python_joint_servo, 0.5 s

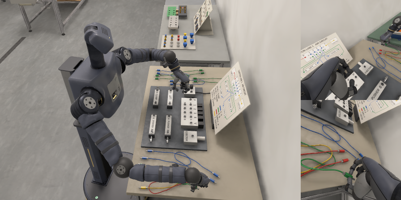R joints 47 28 -34 58 65 -76 -62, 629 -262 47, -1 -18 -98, 36 92 -17, 2, tips 19 33 107, 21 55 110, 7 45 63, -10 43 56, -22 42 51. L joints 30 61 -20 133 67 -77 48, 441 201 270, -6 -34 -94, -99 17 0, 11, tips 17 -28 106, 18 -66 108, 6 -44 74, -10 -40 66, -21 -39 60. Torso joints 748. Base. Camera 649 -961 1250, -24 71 -66, 96 29 -4
right.servo_j([0.821, 0.488, -0.597, 1.014, 1.133, -1.326, -1.082])
right.gripper.move(0.002)
right.move_thumb(0.019, 0.033, 0.107)
right.move_index(0.021, 0.055, 0.110)
right.move_middle(0.007, 0.045, 0.063)
right.move_ring(-0.010, 0.043, 0.056)
right.move_little(-0.022, 0.042, 0.051)
left.servo_j([0.521, 1.062, -0.341, 2.325, 1.170, -1.347, 0.845])
left.gripper.move(0.011)
left.move_thumb(0.017, -0.028, 0.106)
left.move_index(0.018, -0.066, 0.108)
left.move_middle(0.006, -0.044, 0.074)
left.move_ring(-0.010, -0.040, 0.066)
left.move_little(-0.021, -0.039, 0.060)
torso.move(0.748)
base.move(0.000, 0.000, 0.000)

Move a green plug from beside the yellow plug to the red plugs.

right.servo_j([0.928, 0.346, -0.631, 0.665, 1.150, -1.259, -1.402])
right.gripper.move(0.000)
right.move_thumb(0.020, 0.041, 0.102)
right.move_index(0.021, 0.044, 0.103)
right.move_middle(0.007, 0.045, 0.062)
left.servo_j([0.520, 1.062, -0.341, 2.324, 1.171, -1.346, 0.845])
left.move_index(0.017, -0.066, 0.108)
left.move_middle(0.006, -0.043, 0.075)
left.move_ring(-0.010, -0.040, 0.067)
